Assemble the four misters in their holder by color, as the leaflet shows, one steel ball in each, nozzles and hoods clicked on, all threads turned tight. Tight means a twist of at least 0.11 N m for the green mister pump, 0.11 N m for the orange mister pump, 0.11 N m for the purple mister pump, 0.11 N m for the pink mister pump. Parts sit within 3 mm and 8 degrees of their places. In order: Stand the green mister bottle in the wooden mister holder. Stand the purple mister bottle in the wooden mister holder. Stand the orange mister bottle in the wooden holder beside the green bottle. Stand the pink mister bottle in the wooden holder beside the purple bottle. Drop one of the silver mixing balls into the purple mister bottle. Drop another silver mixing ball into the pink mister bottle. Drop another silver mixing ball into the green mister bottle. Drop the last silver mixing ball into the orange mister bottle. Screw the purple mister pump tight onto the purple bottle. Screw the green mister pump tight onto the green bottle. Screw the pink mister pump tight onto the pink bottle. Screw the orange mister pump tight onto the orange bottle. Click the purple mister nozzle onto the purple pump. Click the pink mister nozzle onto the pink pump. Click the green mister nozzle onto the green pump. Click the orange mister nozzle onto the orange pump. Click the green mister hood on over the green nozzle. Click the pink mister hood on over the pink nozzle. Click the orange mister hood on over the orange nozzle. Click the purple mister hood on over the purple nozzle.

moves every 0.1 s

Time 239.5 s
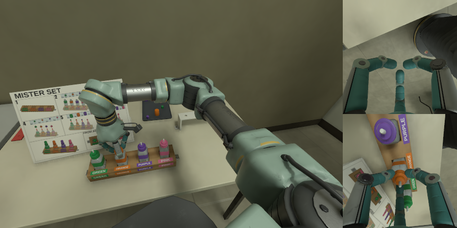C540 R453616331500600500439500421025t500480646i518510646m482511646e522562343 L392593266500600500594500535015t500516632i514492632m486492632e363551205

R501499500500574500500
R502499500500574500500i487496495m511491494
R502499499500570500500
R501499499500551500500i485499495m508489495
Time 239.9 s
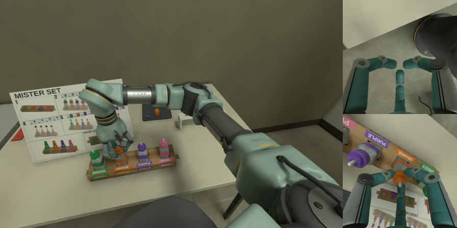C540 R453616331500600500401500489025t500479646i519507646m484514646e521568343 L392593266500600500593500535015t500516632i514492632m486492632e363551205

R501499498500529500500m507487495
Ri486501495m507484494
hold
R501499500t500510496i487503496m506483495
hold
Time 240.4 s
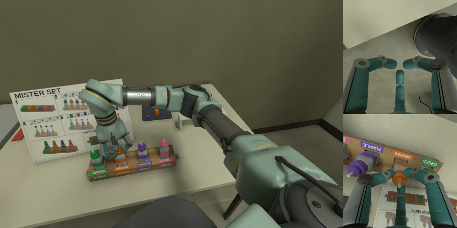C540 R453616331500600500400501505025t500480646i518507646m483513646e521570342 L392593266500600500593500535015t500516632i514492632m486492632e363551205

Rt500505498i494500498m505494497
Rt500499500i500499500m501501500
Rt500498500i501501500m500502500
Rt500497500i502502500m498502500
Rt500497500i502503500m497502500
Rt500496500i504505500m495502500
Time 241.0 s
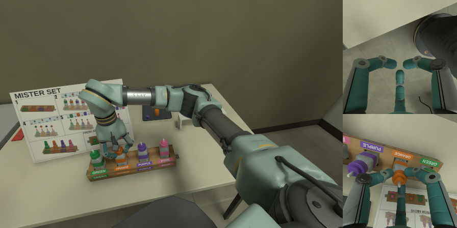C540 R453616331500600500400500506031t500476647i521508646m481516646e521570342 L392593266500600500593500535015t500516632i514492632m486492632e363551205

Rt500496500i503505500m496500500
Ri502504500m497498500
Ri501503500m498498500
hold
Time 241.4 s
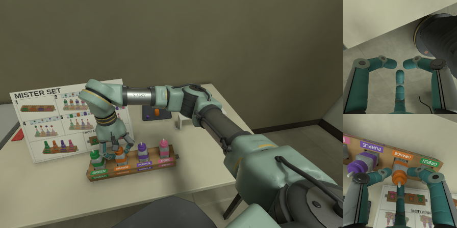C540 R453616331500600500400500506039t500472647i524513646m477514647e521570342 L392593266500600500594500535015t500516632i514492632m486492632e363551205

R502494499500499500500
R502484499500497500500
R509469501500492500500
R521453504500487500500
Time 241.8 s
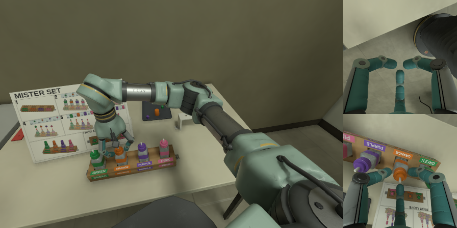C540 R454611331501600500400501501039t500472647i524514646m476514647e521567343 L392593266500600500594500535015t500516632i514492632m486492632e363551205

R541449507500482500500
R561456511500479500500
R576468513500477500500e571479510
R584477515500477500500
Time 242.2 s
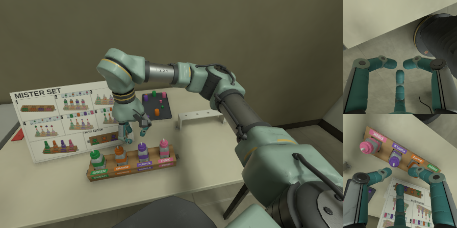C540 R473597335500600500402500478039t500472647i524514646m476514647e536556347 L392593266500600500593500535015t500516632i514492632m486492632e363551205

R585480515500477500500
R585481515500477500500
R581483513500478499500
R574486512499480499500
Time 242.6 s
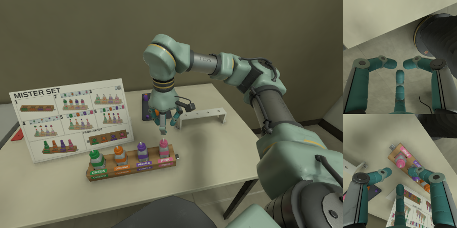C540 R499591339500600501411500454039t500472647i524514646m476514647e564551345 L392593266500600500593500535015t500516632i514492632m486492632e362551205

R560494510499484499500
R543504507499488499500
R526510504500492499500
R512508501
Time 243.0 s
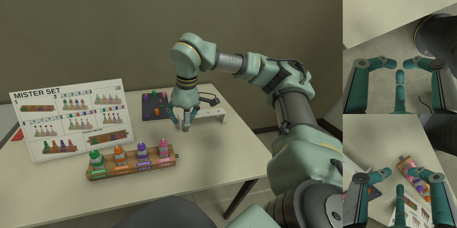C540 R513592342500600500418500442039t500472647i524514646m476514647e580550340 L392593266500600500593500535015t500516632i514492632m486492632e362551205

hold
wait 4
R500499499
hold
hold
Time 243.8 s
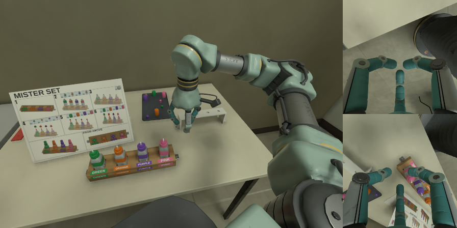C540 R513593342501600500419501442039t500472647i524514646m476514647e581550340 L392593266500600500594500535015t500516632i514492632m486492632e362551205

B499499502
B497496508
B495492518
B492486529
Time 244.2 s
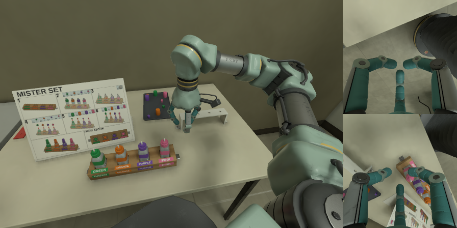C540 R514593342501600500419501442039t500472647i524514646m476514647e582550340 L392593266500600500594500535015t500516632i514492632m486492632e363551205

B489481538
R502499499 B486477547
B484473556
B482469564
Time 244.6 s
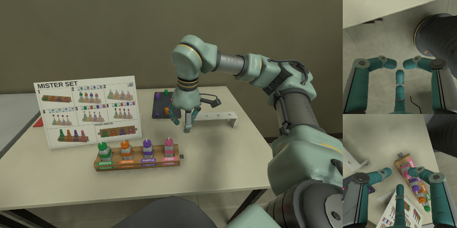C540 R514593342501600500419501442039t500472647i524514646m476514647e582550340 L392593266500600500594500535015t500516632i514492632m486492632e363551205

L501499500 B480465571
B479463576
B478460581
B477458585
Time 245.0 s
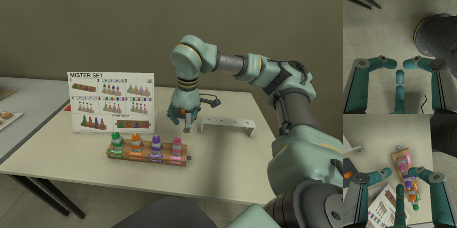C540 R513593342501600500419501442039t500472647i524514646m476514647e581550340 L392593266500600500594500535015t500516632i514492632m486492632e363551205

B476457588
B476456589
B476456589
B477456589
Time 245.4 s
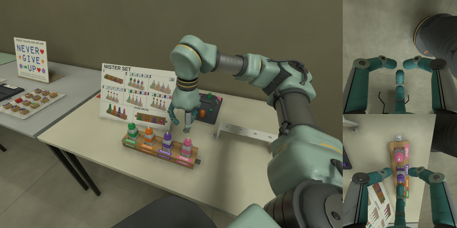C540 R513593342501600500419501442039t500472647i524514646m476514647e581550340 L392593266500600500593500535015t500516632i514492632m486492632e362551206

B477458587
B478459583
B478462578
B480465572
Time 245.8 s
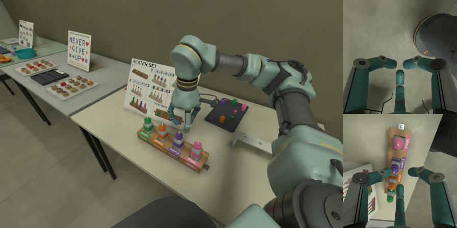C540 R513593342501600500419501442039t500472647i524514646m476514647e581550340 L392593266500600500593500535015t500516632i514492632m486492632e362551205

B482468566
B484471558
B486475550
B488480541
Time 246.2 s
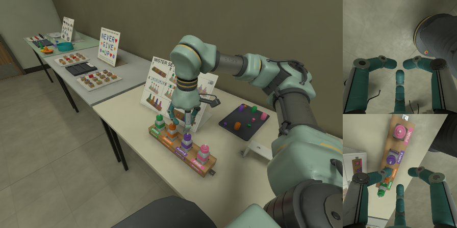C540 R513593342501600500419501442039t500472647i524514646m476514647e581550340 L392593266500600500593500535015t500516632i514492632m486492632e362551205

B491485532
B493490522
B496495512
hold
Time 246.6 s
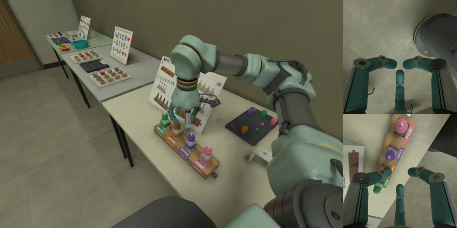C540 R513593342501600500419501442039t500472647i524514646m476514647e581550340 L392593266500600500593500535015t500516632i514492632m486492632e362551205

hold
hold
hold
hold
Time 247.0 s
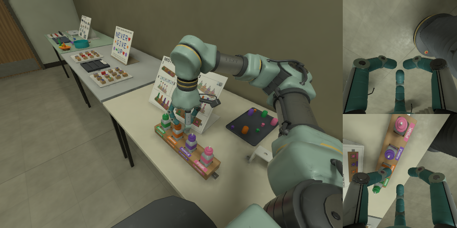C540 R513593342501600500419501442039t500472647i524514646m476514647e581550340 L392593266500600500594500535015t500516632i514492632m486492632e363551205

R509502501500501500500t500505500i496498500m504497500
R517506505500502500500
R535513512500505500500t500505500m504497500
R550519517500507500500t500501500i499500500m501499500
